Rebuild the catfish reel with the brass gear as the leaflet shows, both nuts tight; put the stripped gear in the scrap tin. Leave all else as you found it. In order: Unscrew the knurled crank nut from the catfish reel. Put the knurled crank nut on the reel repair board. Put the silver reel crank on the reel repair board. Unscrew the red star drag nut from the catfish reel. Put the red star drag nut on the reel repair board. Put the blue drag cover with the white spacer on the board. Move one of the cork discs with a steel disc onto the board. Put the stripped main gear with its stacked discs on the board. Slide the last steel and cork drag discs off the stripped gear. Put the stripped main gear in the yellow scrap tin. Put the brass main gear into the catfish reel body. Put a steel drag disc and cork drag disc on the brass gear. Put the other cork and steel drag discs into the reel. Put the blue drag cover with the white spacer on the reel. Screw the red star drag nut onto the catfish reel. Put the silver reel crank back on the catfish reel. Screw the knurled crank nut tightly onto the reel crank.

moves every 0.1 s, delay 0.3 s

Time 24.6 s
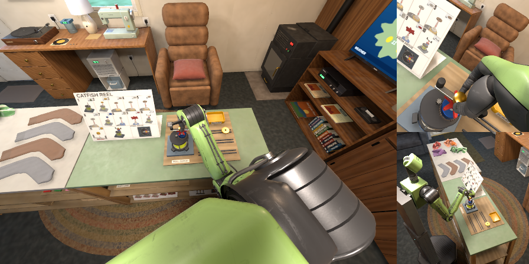C556 R481639352488599497474500597010t516528625i515562625m506544571r490540563e528632279 E469556

R498499499505484491500m500500497r500501497
R498499499505484492500
R498499499506484492500
R498499499507485492500t500534486m500500497r500501498
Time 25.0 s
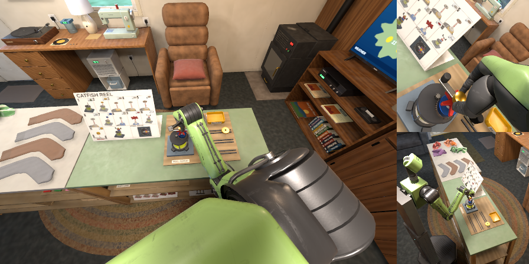C556 R481639352503600501452500588009t518529624i515562626m506544568r490540559e526631280 E469556

R499499498507485493500
R499499498507486493500
R499499499504491496500
hold
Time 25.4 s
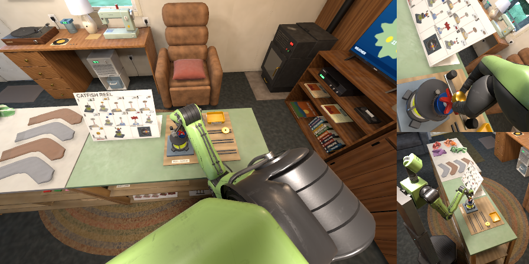C556 R480639352514598513433500574009t518528624i515562626m506544564r490542557e524631278 E469556

R500499500
R500499500500500500500t499535486m500501499r500501499
Rt499527490i505475489
Rt499509498i501491498m500500501r500500501
R500498500t500499500i500501500m500499501r500499501
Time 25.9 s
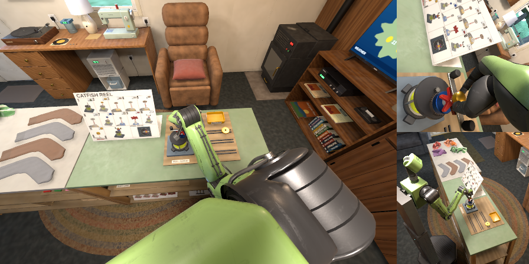C556 R480639352517597519425500566009t518528624i515562625m506544563r490542556e523632277 E469556

Rt501498500i500502500
Rt500497499i500503499
Rt500497499i500503499
R501500499500501500500t499497500i500504500m500500502r500499503
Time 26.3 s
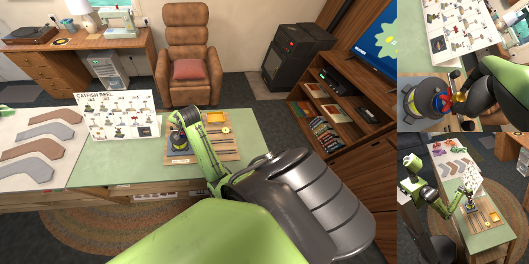C556 R480639352517597519425500566012t518527625i515563626m507544563r490542556e523632277 E469556

R502500499498504502500t498491500i500512500m500498504r500499505
R502500498496508504500t498485500i500518500m500499507r500498506
R503500498495510505500t498488500m500500506r500499506
R503500497495510505500i500508500m500501506
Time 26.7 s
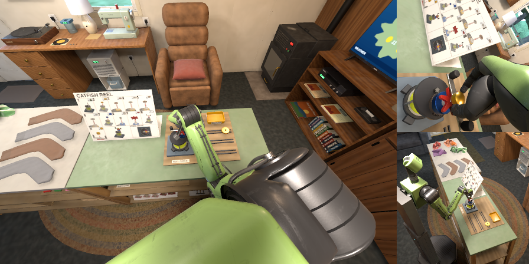C556 R480639352517597519425500567017t518523624i515567625m507544564r490542557e523632277 E469556

R503500497495510505500r500500503
R502499497496510505500
R502499498496510505500
R502500498496510505500m500500501
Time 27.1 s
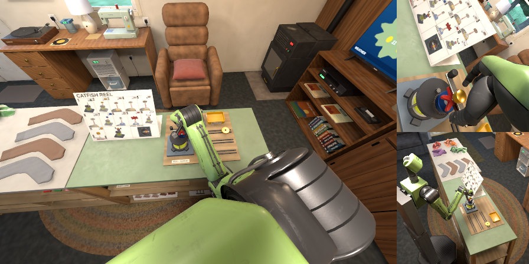C556 R481639350512599511435500576039t515510624i515584625m507543572r490540565e524632277 E469556

R502500497496511506500
R503500496497510505500
R505500493498506503500
R505500489500501501500
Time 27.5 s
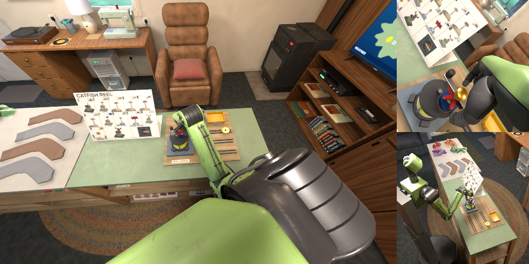C556 R482639349505600503448500585040t515509624i515585625m507543574r490540566e526632278 E469556

R500500487500497500500i500499500
R495500486500495500500i500494500
R498500485500496500500i501490501
R504499486i501487501
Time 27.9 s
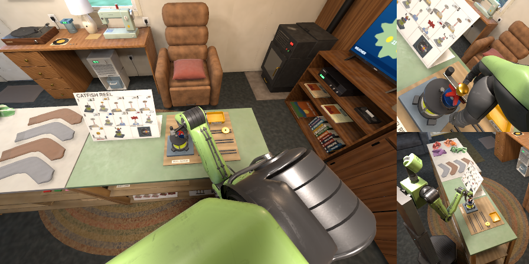C556 R483639346500600500456500590042t515509624i515589625m507543574r490540566e528633275 E469556

R511500491499502499500i500486501
R516501497499505500500i499486500
R518501505500507500500
R516501513500508500500i497498499
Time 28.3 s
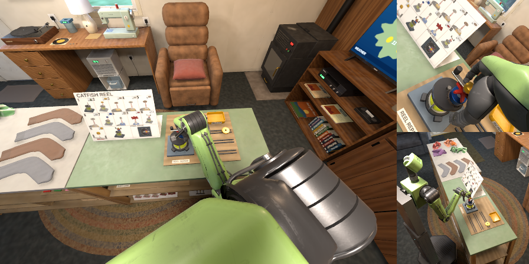C556 R483639341500600500451499587043t515509624i517591625m507543574r490540566e528634270 E469556

R506500517500506500500i499505500
R495500516i499506500
R487499508500497499500i500505500
R485499498500493500500i500504500
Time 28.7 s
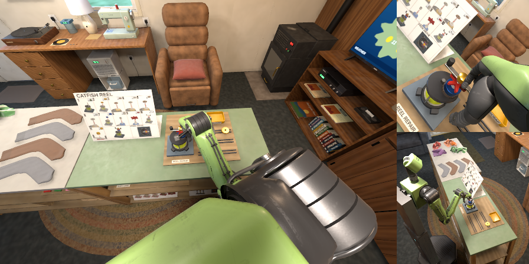C556 R488639342500600500460500591036t515509624i516577625m507543574r490540566e532634272 E469556

R485500491500492500500i503502500
R487500486500492500500i504497501
R493499483i504492501
R502499483i503489501
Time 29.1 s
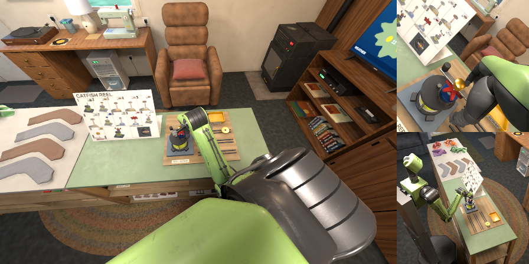C556 R485639345500600500458500591041t515509624i512588625m507543574r490540566e529633275 E469556

R512500490500502500500i501489501
R516501498500505500500i499491500
R516501506500507500500
R514501512500508500500i497499500
